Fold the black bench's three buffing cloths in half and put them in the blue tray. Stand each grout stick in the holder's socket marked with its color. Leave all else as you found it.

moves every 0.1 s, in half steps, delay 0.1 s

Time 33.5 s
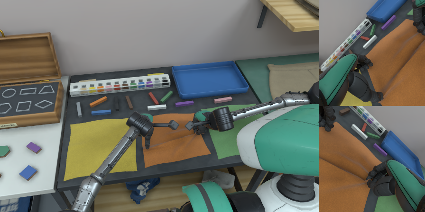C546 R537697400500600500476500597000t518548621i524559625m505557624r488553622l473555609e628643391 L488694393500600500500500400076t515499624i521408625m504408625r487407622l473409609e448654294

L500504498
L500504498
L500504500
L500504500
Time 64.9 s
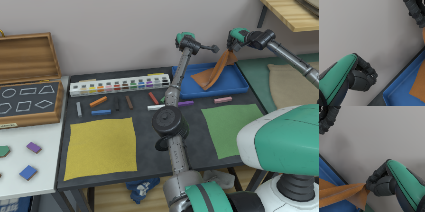C546 R579664499493591542460459582000t515539625i521550625m505546625r488547622l472549610e642644390 L530664491493591541489540409000t514457623i522449625m504450625r487449622l472447610e507649370

hold
hold
L507504493498498498500t500501500i500499500m500499500r500498500l500498500
L512508486496496499500t500511501i501489502m499488501r500488501l499492501
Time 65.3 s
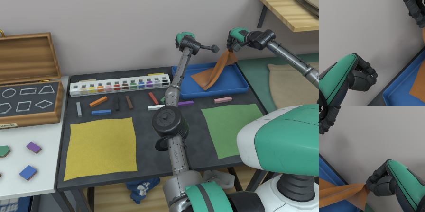C546 R579664499493591542460459582000t515539625i521550625m505546625r488547622l472549610e642644390 L530664491493591541489540409000t514457623i522449625m504450625r487449622l472447610e507649370

L516512482494494497500t500524501i502478502m500478501r500476501l499480501
L519514479492494497500t500526501i500476501m500478501r500475500l500480500
L521516477492492497500i499483499m500487499r500485499l501486499e492500497
L523516475491492495500t501508500i498492498m500491499r500494499l502491499
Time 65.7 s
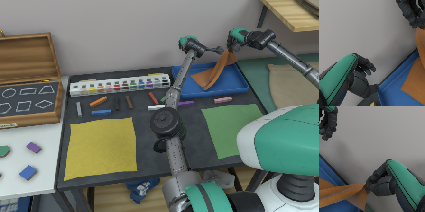C546 R579664499493591542460459582000t515539625i521550625m505546625r488547622l472549610e642644390 L534668486493593535495535406043t514483624i522424627m504427626r487423622l472425610e505650369

L525518473489492495500l501494499
L525522473489492495500
L527520472489492495500
L525520473489490495500t500499500i500501500
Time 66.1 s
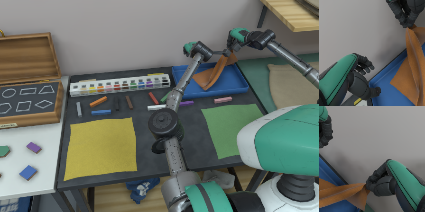C546 R579664499493591542460459582000t515539625i521550625m505546625r488547622l472549610e642644390 L539672481495596529501529404049t515486624i521421625m504422625r487422622l472420609e504651369

L525520475489490495500
L525522475489492493500
L525522477489492495500
L523520479489492495500
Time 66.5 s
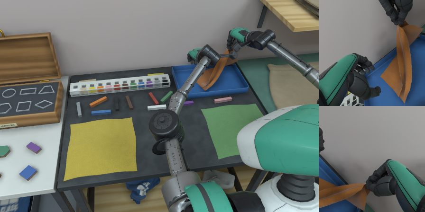C546 R579664499493591542460459582000t515539625i521550625m505546625r488547622l472549610e642644390 L544677475497598521509521403048t515485624i521422626m504421625r487422622l472419609e505653369

L522522483490492497500
L521524487490492497500
L521526489490494499500
L519528489492494499500
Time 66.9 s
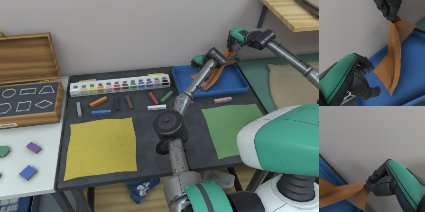C546 R579664499493591542460459582000t515539625i521550625m505546625r488547622l472549610e642644390 L550683471498599512516512402048t515485624i521422626m504421625r487422622l472419609e509655370

L519528489492492499500
L517526490492492499500
L515524492494494499500
L511524494494496499500
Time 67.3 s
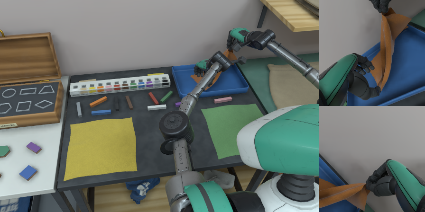C546 R579664499493591542460459582000t515539625i521550625m505546625r488547622l472549610e642644390 L554689469498600507521507403048t515485624i521422626m504421625r487422622l472419609e513656371

L508520497
L504516497
L500514498
L498512500
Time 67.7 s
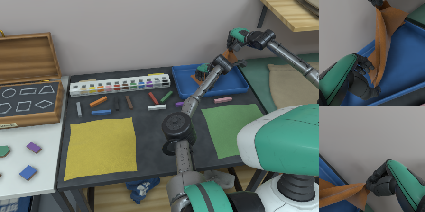C546 R579664499493591542460459582000t515539625i521550625m505546625r488547622l472549610e642644390 L555693468499600505522505403048t515485624i521422626m504421625r487422622l472419609e514658371

L500512500e498498500
L502512500
L500508500
L500508498
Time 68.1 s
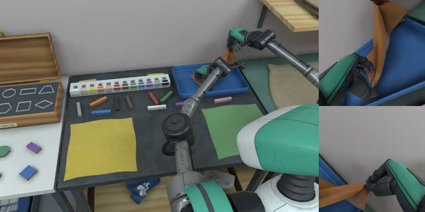C546 R579664499493591542460459582000t515539625i521550625m505546625r488547622l472549610e642644390 L555696468499600505522505403048t515485624i521422626m504421625r487422622l472419609e514658371

hold
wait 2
L500500500
L502502500
hold
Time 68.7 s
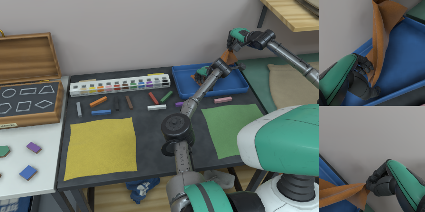C546 R579664499493591542460459582000t515539625i521550625m505546625r488547622l472549610e642644390 L555696468499600505522505403048t515485624i521422626m504421625r487422622l472419609e514659370

L502502500
L500502500500498500500t501497500i500503500m500503500r500503500l500503500
Lt501495500i500505500m500505500r500505500l500505500
Li500505500m500505500r500505500l500505500
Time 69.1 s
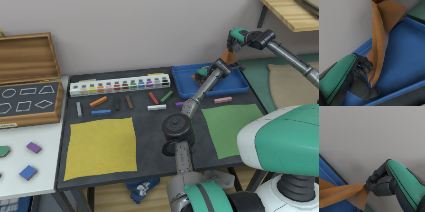C546 R579664499493591542460459582000t515539625i521550625m505546625r488547622l472549610e642644390 L555697468499600505522505403047t514484624i521422626m504422625r487422622l472420609e514659371

L500502500t501495500i500505500m500505500r500505500l500505500
Li500505500m500505500r500506500l500505500
Lt500496500i500506500m500505500r500506500l500505500
Lt500495500i500506500m500505500r500506500l500505500
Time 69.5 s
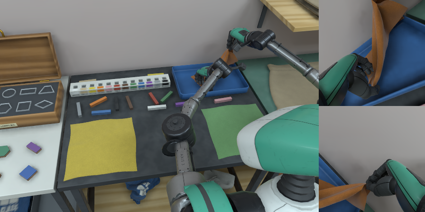C546 R579664499493591542460459582000t515539625i521550625m505546625r488547622l472549610e642644390 L555697468499600505523505403036t515480624i521429626m504429625r487429622l472427609e514659371

Li500506500m500505500r500506500l500505500
Lt500495500i500506500m500505500r500506500l500505500
Lt500495500i500506500m500505500r500506500l500505500
Lt500494500i500506500m500505500r500506500l500505500
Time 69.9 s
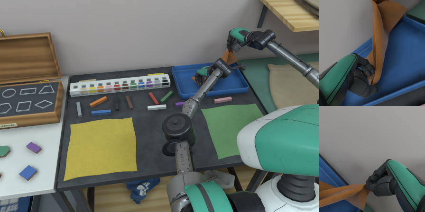C546 R579664499493591542460459582000t515539625i521550625m505546625r488547622l472549610e642644390 L555697468499600505523505403025t515476625i521437626m504436625r487438622l472434609e514659371

Lt500494500i500506500m500505500r500506500l500505500
Lt500494500i500507500m500505500r500506500l500505500
Lt500494500i500507500m500505500r500506500l500505500
Lt500493500i500508499m500506500r500506500l500505500
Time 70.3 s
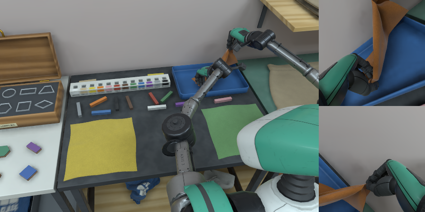C546 R579664499493591542460459582000t515539625i521550625m505546625r488547622l472549610e642644390 L555697468499600505523505403014t515471625i521443626m504441626r487445622l472440609e514659371

Lt500492500i500509498m500506500r501506500l501505500
Lt500491499m500506499r501505499l501506500
Lt500495499i499504499m500507499l500506500
Lt501493498m500504499l500505500
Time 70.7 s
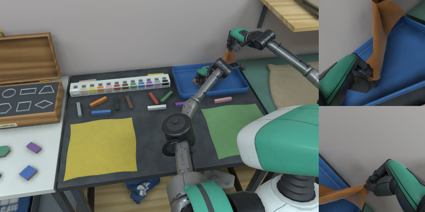C546 R579664499493591542460459582000t515539625i521550625m505546625r488547622l472549610e642644390 L555696468499600505523505403005t514468626i522449626m504448626r488453622l473448609e514659371

Lt502479493i498510496m501504497
Lt504466486i498517492m501507495
Lt506458479i497522489m501510494
hold
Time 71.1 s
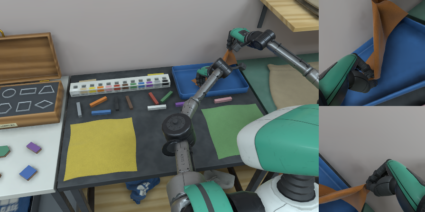C546 R579664499493591542460459582000t515539625i521550625m505546625r488547622l472549610e642644390 L555696468499600505523505403001t514465625i521450626m504448626r488453621l472451609e514659371

hold
hold
hold
hold
L492496503502502500500
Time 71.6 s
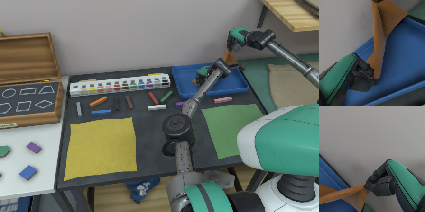C546 R579664499493591542460459582000t515539625i521550625m505546625r488547622l472549610e642644390 L555696468499600505523505403000t514463625i522449626m504447626r488453621l472451609e514659371

L487488506504504501500
L481480509504504501500
L479472511504504501500
L477468513506506501500
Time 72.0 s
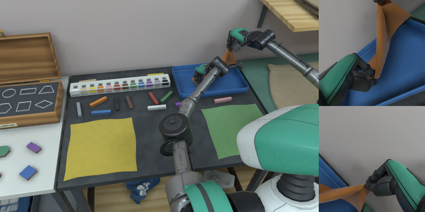C546 R579664499493591542460459582000t515539625i521550625m505546625r488547622l472549610e642644390 L551693470498600508520508402000t514463625i522449626m504447626r488453621l472451609e512658370

L477468513508506501500
L477468513508506501500
L476468513508506501500
L476470513506506501500
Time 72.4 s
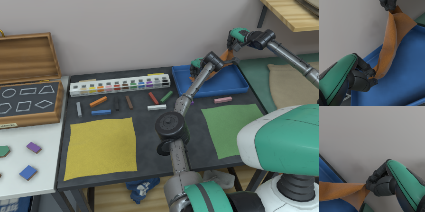C546 R579664499493591542460459582000t515539625i521550625m505546625r488547622l472549610e642644390 L547687473498599513516513402000t514463625i522449626m504447626r488453621l472451609e509656370

L477470513506506501500
L478468517510506501500
L478470519510506503500
L479470521511506505500
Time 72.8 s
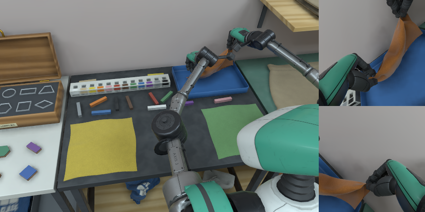C546 R579664499493591542460459582000t515539625i521550625m505546625r488547622l472549610e642644390 L542680477497598519511520403000t514463625i522449626m504447626r488453621l472451609e507654370

L479468523513506504500
L477466523515506504500
L475468523515506504500
L477470523513506504500
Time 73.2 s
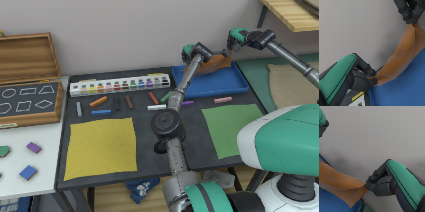C546 R579664499493591542460459582000t515539625i521550625m505546625r488547622l472549610e642644390 L536672483495595530505530405000t515463625i522449626m504447626r488453621l472451609e506652369

L479470523513506504500
L481472523513506504500
L481474521511506505500
L484476518510504503500
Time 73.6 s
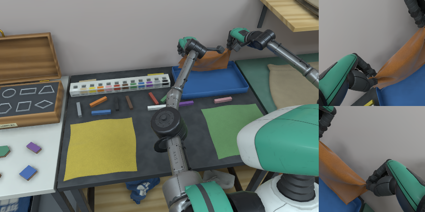C546 R579664499493591542460459582000t515539625i521550625m505546625r488547622l472549610e642644390 L531666489493592538499538407000t515462625i522448626m504447626r488453621l472451609e507650369

L488480514508502503500
L493490507504502501500
Lm501513493
hold
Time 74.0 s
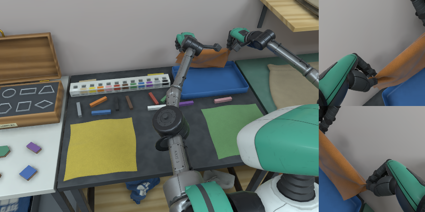C546 R579664499493591542460459582000t515539625i521550625m505546625r488547622l472549610e642644390 L530664491493591541498541409000t515462625i522448626m504447626r488453621l472451609e508649370

hold
hold
hold
hold
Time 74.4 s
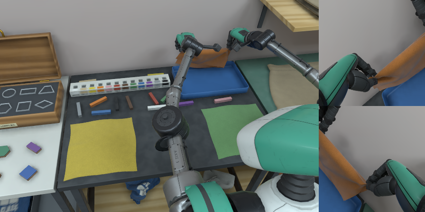C546 R579664499493591542460459582000t515539625i521550625m505546625r488547622l472549610e642644390 L530664491493591541498541409000t515462625i522448626m504447626r488453621l472451609e507649370

hold
hold
R500502500 L502506498
R500504502 L504514497
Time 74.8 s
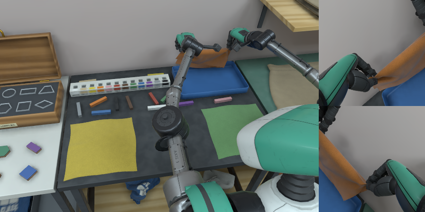C546 R579664499493591542460459582000t515539625i521550625m505546625r488547622l472549610e642644390 L530664491493591541498541409000t515462625i522448626m504447626r488453621l472451609e507649370

R500506502500502500500 L504522497502500500500
R498506502 L504524497e486510498
R498506502502502502500 L504526497e488510498
R500506502 L504526497
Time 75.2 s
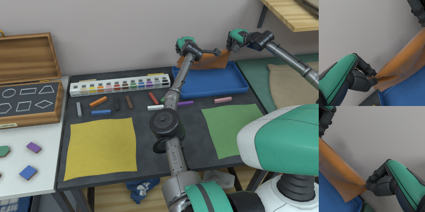C546 R579665500493590542461458582000t515539625i521550625m505546625r488547622l472549610e641644391 L530670490493590542498542409000t515462625i522448626m504447626r488453621l472451609e505652369

R502510502 L504530497
R500508500 L503526496502500502500
R501512494502502502500 L501522494504500501500
R501514490 L501522492
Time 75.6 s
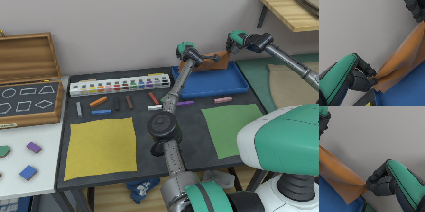C546 R579668500493590543462457582000t515539625i521550625m505546625r488547622l472549610e643646391 L531676490492590543498543410000t515462625i522448626m504447626r488453621l472451609e502656369

R502518488504502501500 L503520490502500500500
R502520486 L503522490504500499500
R502520482502502502500 L502522488
R504518481502502502500 L500518488504500501500
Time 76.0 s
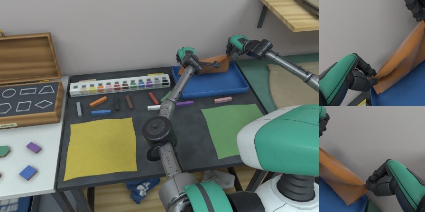C546 R579672497493589545463455582000t515539625i521550625m505546625r488547622l472549610e646647390 L532680488492589545498545411000t515462625i522448626m504447626r488453621l472451609e499659368

R504520481502502502500e523504493 L502518488
R503520479502502502500e523504493 L502516488504502499500
R503516477504500501500e525506493 L502514486504500499500
R503516473504500501500 L502510482502500502500
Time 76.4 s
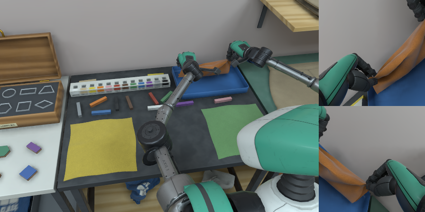C546 R580676493492587548465452581000t515539625i521550625m505546625r488547622l472549610e653649388 L532685485492587548497548412000t515462625i522448626m504447626r488453621l472451609e494663365

R504514471 L504506481502500502500
R504514471502502502500 L504508481504500499500
R504514471 L501508480504500499500
R504516469502500502500 L501506480504500501500e481504490
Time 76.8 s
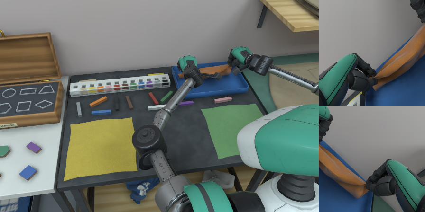C546 R581679487492586550467450580000t515539625i521550625m505546625r488547622l472549610e659652386 L533686481492586550497550414000t515462625i522448626m504447626r488453621l472451609e490666363

R504514469504500501500 L504506481
R504514471 L506506481502500500500
R505518473 L502510482502500500500
R503520473 L502510482
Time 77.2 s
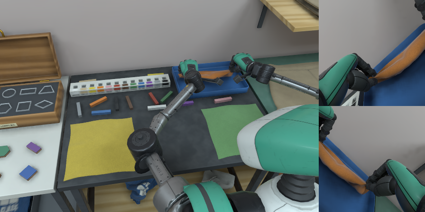C546 R583683481491585552467448579000t515539625i521550625m505546625r488547622l472549610e664654384 L533688477491585552497552415000t515462625i522448626m504447626r488453621l472451609e487667361

R503520473500502500500 L502510482502500502500
R505522473 L504510481
R505520473e517504490 L504510483502500500500
R505520473498500502500e517502490 L502510484502500500500
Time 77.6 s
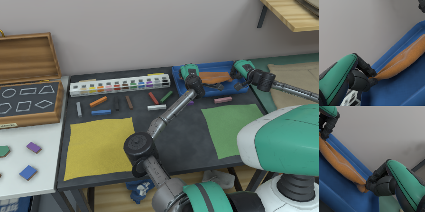C546 R583687476492585552468448579000t515539625i521550625m505546625r488547622l472549610e667656382 L534690473491584553497553415000t515462625i522448626m504447626r488453621l472451609e485669360

R505520475 L502510484
R503520477 L504510483
R504516481 L502508488502500500500
R502512484 L501506490
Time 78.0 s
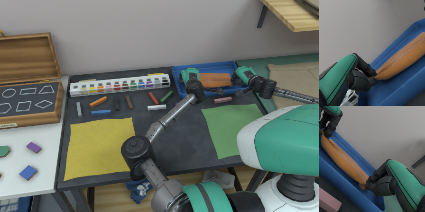C546 R584691471491585552469448580000t515539625i521550625m505546625r488547622l472549610e670657380 L535692470491584554497554416000t515462625i522448626m504447626r488453621l472451609e483671358

R501506490
hold
hold
R500498500i497478489 L502498498t505462480i496523489
R500494500498502500500t503528486i498486494m499498497r499505501l499505500 L501496496t504472487i497515494m500506496r499495501l499495500
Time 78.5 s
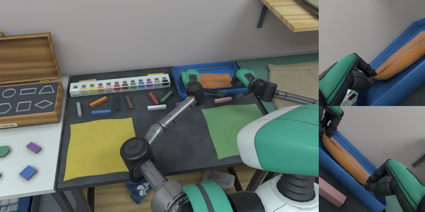C546 R585693469491585552469448580000t515539625i521550625m505546625r488547622l472549610e671658379 L535693469491583555497555416000t515462625i522448626m504447626r488453621l472451609e482672357

R500492498t501507496i499503499m499510500r499514501l498514501 L499496496t501494496i499498498m500495498r499486501l499488501
R500492498498500498500t500491499i500514500m499516500r500516500l500517500 L499496496t501510499i500487499m500488499r500483500l499482500
R500492500496500499500t500487500i499515499r501510499 L501494496t501513500i501485499m500487499l500486500
R500492500t500494502i500504500m500504501r501498499l502498499 L501494496t501506502i500494500m500499501r500499500l501499499
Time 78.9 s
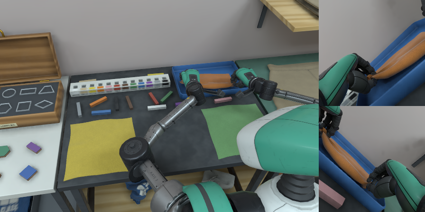C546 R585691469492586550469450581012t515534624i521561625m504560625r487562622l471565610e671657380 L535692468491583555497555416017t515469623i521437625m504436625r488437621l471435610e482672357

R500488498496500501500t500497501i500502500m500503501r500501500l501500499 L501492496t500503501i500497500m500499500r500498500l501498499
R500486498t500495500i500504500m500507500r500507500l501506500 L501490494t500505500i500495500m500495500r500493500l501493500
R500484500496500499500t500492500i500507500m500509500r500510500 L501490494498500500500t500508500i500493500m500492500r500490500l500490500
R500486498496500499500t500494500l500507500 L499490494496500501500t500506500
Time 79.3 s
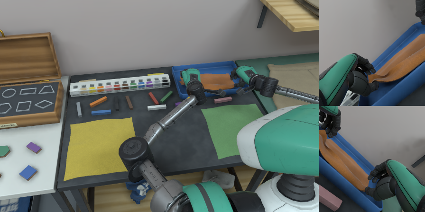C546 R585689469492588547469453582024t515527625i521567625m504567625r488567621l473569610e670656380 L535691467491584554497554416029t515475624i521431625m504431625r487431622l472429609e481671357

R500484498496500499500 L499488494496500501500
R502484498494500499500 L501486492496500499500t500501500i500499500m500499500l500499500e496484501
R501482496t500494500i500506500m500505500r500506500l500506500 L503484490496500499500t500507500i500493500m500493500r500494500l500494500
R501480494496500501500t500490500i500509500m500509500r500509500l500509500 L502480488494500499500t500507500i500493500m500493500r500493500l500493500
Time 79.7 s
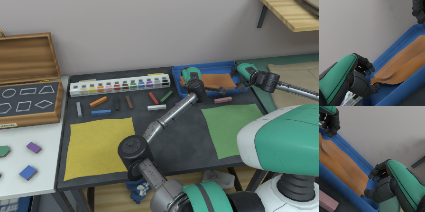C546 R585686468493589544468456584030t515525625i521569626m504570625r488570621l472572609e670654380 L535688466491585552497552415034t515478624i521429625m504429625r487428622l472426609e481669357

R501480492494500499500i500508500 L502476488492500499500
R501478490494500499500 L502474488492500499500i500498500
R501478490496500499500 L504474485492500499500
R503476490496500499500 L504474483492500499500
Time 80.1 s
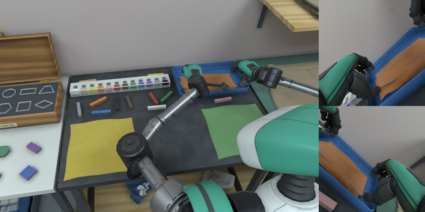C546 R585681466493591541468459586048t515515625i521578626m504578625r488579621l472581609e670651380 L536683463492588546497546411047t515484624i521422625m504422626r487421622l472419609e480665357

R503478490496500501500 L504474485492500499500
R501482492496500501500e502484498 L502478486492500499500
R501484494496500499500 L502480488494500499500
R501486494496500499500 L501482492494500499500
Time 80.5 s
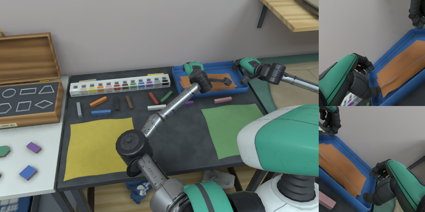C546 R585677464493592538468462587048t515515625i521578626m504578625r488579621l472581609e671649380 L537679460493591542498542409048t515484624i521422625m504422626r487421622l472419609e480663358

R501490496 L501490496
L502496498
hold
hold
R498500500498500502500t500505500i500497500m500497500r500497500l500498500 L499496490498500498500t500502500i500498500m500498500r500498500l501498500
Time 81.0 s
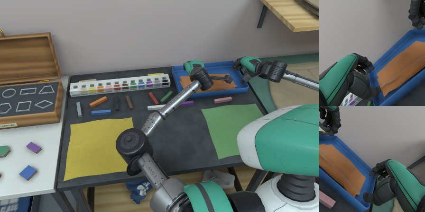C546 R586676464494593537468463587048t515515625i521578626m504578625r488579621l472581609e671648379 L537677459493592540498540408048t515484624i521422625m504422626r487421622l472419609e480662358

R496500501496498503500t500507500i500494500m500495500r500495500l500495500 L497494480496500499500t500508500i500492500m500492500r500493500l501492500
R494500501494496503500t500507500m500495500r500495500 L499494474494500497500t500509500i500491500m500491500r500492500l500492500
R492500501495496505500t500506500i500494500m500495500r500495500l500495500 L498492472492500497500e487490494
R492502501495496505500t500505500i500494500m500495500r500495500l500495500 L498492468490498497500l500499500e487488494
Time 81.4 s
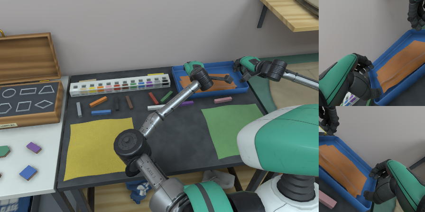C546 R585676464492594534467465588037t515521625i521573626m504574625r488574621l472577609e670648380 L537676455495593537498537407061t515491624i521415625m504415626r487415622l472412609e478662357

R490504501494496503500t500505500i500494500m500495500r500495500l500495500 L498492466489498495500e489492491
R482504502492498501500t500505500i500494500m500495500r500495500l500495500 L499492464489500495500e489494491
R474508503490500499500t500505500i500494500m500495500r500495500l500495500 L499492464489500495500e489494491
R469512506490500497500t500505500i500494500m500495500r500495500l500495500 L499494464489498495500
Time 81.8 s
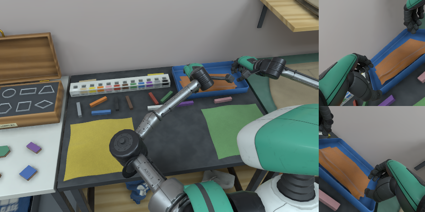C546 R582677464489595529466469589024t515527625i521566626m504568625r488568621l472570609e668648381 L536674448497595530500530405066t515494624i521413625m504413626r487413622l472411609e476660355

R465512509489500495500t500505500i500494500m500495500r500495500l500495500 L502494466490498497500
R461516507489500495500t500505500i500494500m500495500r500495500l500494500 L506498465490500499500
R459516507489502495500t500506500i500494500m500495500r500495500l500494500 L511500462492500499500
R459516507489502495500t500506500i500493500m500495500r500495500l501494500 L515504460490500499500
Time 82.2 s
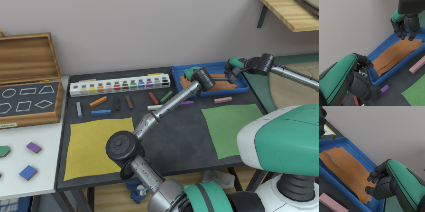C546 R574681465492597521465478591011t515533625i521558626m504561626r488562622l472564609e659648386 L537674440499597523502523403066t515494624i521413625m504413626r487413622l472411609e474659354

R459516507491500495500t500506500i500494500m500494500r500495500l501494500 L515506460490500499500
R459516507492500497500t500506499m500494499r500495500l500494500 L517506459490500499500
R460516505492500497500m500494499r500495500l500495500 L519508459490498501500
R462516505492500497500t500506498i500496498m500499499r500496500e453496510 L519508457490498501500e502494502
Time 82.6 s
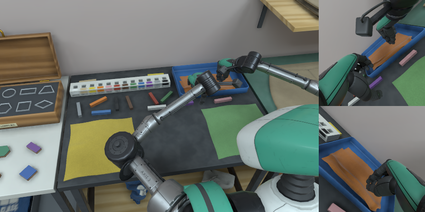C546 R565685466495599513465486593000t515540625i521552626m504554625r488555622l472556609e648648390 L540675431500599516502516401066t515494624i521413625m504413626r487413622l472411609e473659353

R465518507492500497500t501509497i499495498m500500499r500497500 L519508457490500499500e500494500
R469516506494500497500t501506499i500497499m500501500 L519506459490500499500e502496502
R474518503496500497500 L519508459490500499500
R486516502498500498500 L519508461492500501500
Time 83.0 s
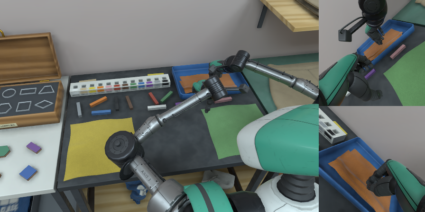C546 R557689467498600506464494593000t514541625i521550625m504553624r488551622l472553609e636648392 L545677420500600509503509400066t515494624i521413625m504413626r487413622l472411609e474659354

R494516499t501505498i500499499 L519508463492500501500
R498516498t501504498 L518506467492500499500
R498516498 L514506470492500499500
R498514500 L511506472494500501500
